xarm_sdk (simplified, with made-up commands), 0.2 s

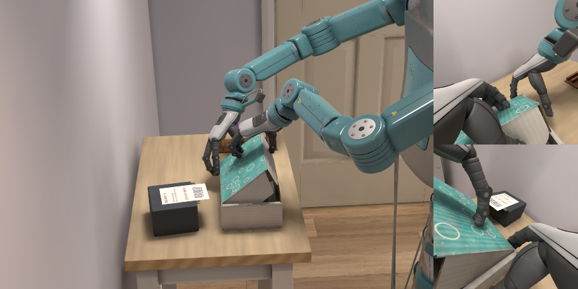R 556 -148 882, -26 32 -91, 90 43 -11, 94, tips 15 -8 124, 21 102 125, 4 101 125. L 504 -83 951, -3 -34 -94, -100 6 1, 64, tips 15 -5 124, 21 -81 125, 5 -86 125. Base. Camera 687 1530 1798, -5 -89 -45, -100 8 -4
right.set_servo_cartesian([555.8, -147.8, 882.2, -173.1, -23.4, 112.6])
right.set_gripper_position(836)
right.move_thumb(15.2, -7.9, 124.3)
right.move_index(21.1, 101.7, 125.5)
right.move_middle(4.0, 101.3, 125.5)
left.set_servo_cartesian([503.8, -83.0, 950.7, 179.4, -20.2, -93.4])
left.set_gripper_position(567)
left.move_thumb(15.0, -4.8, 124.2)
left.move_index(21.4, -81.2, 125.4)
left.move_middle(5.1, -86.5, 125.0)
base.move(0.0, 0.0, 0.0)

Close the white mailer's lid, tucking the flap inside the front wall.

right.set_servo_cartesian([552.8, -148.0, 881.1, -173.0, -23.4, 112.6])
right.set_gripper_position(837)
right.move_thumb(15.1, -8.1, 124.7)
right.move_index(21.0, 101.8, 125.9)
right.move_middle(4.1, 101.5, 125.5)
left.set_servo_cartesian([502.5, -81.9, 935.8, 182.1, -20.2, -93.9])
left.set_gripper_position(448)
left.move_thumb(15.0, -9.8, 124.2)
left.move_index(21.4, -81.4, 125.4)
left.move_middle(3.9, -85.4, 125.0)
base.move(0.2, 0.0, 0.0)
